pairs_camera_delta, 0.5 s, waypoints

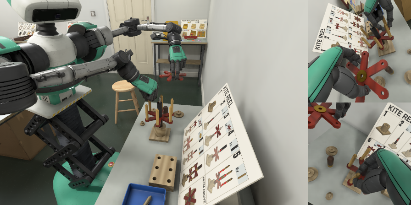R -20 -17 737, 2 69 72, 99 7 -9, 1, tips 15 35 124, 16 58 125, 7 44 68, -9 41 60, -21 40 54. L 95 -138 831, 2 85 52, -10 -52 85, 55, tips 15 -11 125, 23 -81 126, 7 -82 126, -10 -43 56, -22 -41 51. Base. Camera 549, -3 -85 -52

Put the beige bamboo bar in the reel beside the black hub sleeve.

R: position x=+0 y=+3 z=+1 rotation rx=-0.1 ry=+0.1 rz=-0.1 grip=-1 thumb thumb_x=+0 thumb_y=+4 thumb_z=-1 index index_x=+1 index_y=-5 index_z=-2 middle middle_x=+0 middle_y=+0 middle_z=+0 ring ring_x=+0 ring_y=+0 ring_z=+0 little little_x=+0 little_y=+0 little_z=+0 | L: position x=+0 y=+0 z=+0 grip=-15 thumb thumb_x=+1 thumb_y=-16 thumb_z=-2 index index_x=+1 index_y=+8 index_z=+0 middle middle_x=-1 middle_y=+9 middle_z=-2 ring ring_x=+0 ring_y=+0 ring_z=+0 little little_x=+1 little_y=+1 little_z=+1 | base forward=+0 left=+0 turn_left=+0.0
